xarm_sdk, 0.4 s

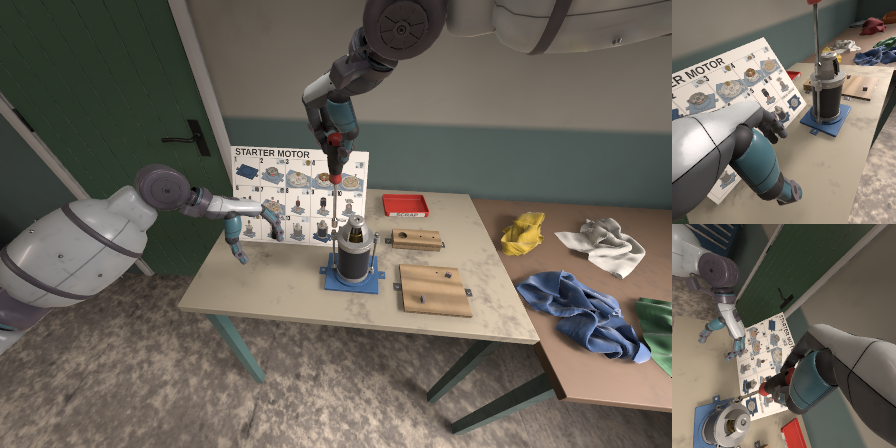R 647 50 388, 17 -9 -98, 65 76 4, 11, tips 25 37 153, 24 82 154, 9 55 79. L 617 245 127, -18 -25 -95, -81 58 0, 84, tips 22 -6 153, 34 -110 155, 9 -110 154. Base. Camera 205 8 610, 73 7 -68, 9 -100 0
right.set_servo_cartesian([647.4, 50.0, 388.4, 177.9, 10.7, 139.3])
right.set_gripper_position(81)
right.move_thumb(24.5, 36.7, 152.5)
right.move_index(24.5, 81.6, 154.5)
right.move_middle(8.9, 55.3, 78.5)
left.set_servo_cartesian([617.2, 244.7, 126.8, 180.0, -18.0, -125.6])
left.set_gripper_position(600)
left.move_thumb(21.6, -5.9, 153.3)
left.move_index(33.5, -110.2, 154.7)
left.move_middle(8.8, -110.4, 154.3)
base.move(0.0, 0.0, 0.0)

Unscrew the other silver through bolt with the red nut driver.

right.set_servo_cartesian([650.4, 49.5, 387.0, 177.4, 11.0, 97.7])
right.set_gripper_position(2)
right.move_thumb(28.5, 77.9, 134.4)
right.move_index(31.1, 40.0, 135.1)
right.move_middle(8.8, 55.3, 79.0)
left.set_servo_cartesian([618.3, 244.2, 126.4, 179.9, -18.0, -125.6])
left.set_gripper_position(604)
left.move_thumb(21.7, -5.5, 153.3)
left.move_index(33.7, -110.0, 154.6)
left.move_middle(8.8, -110.7, 154.4)
base.move(0.2, -0.1, 0.0)
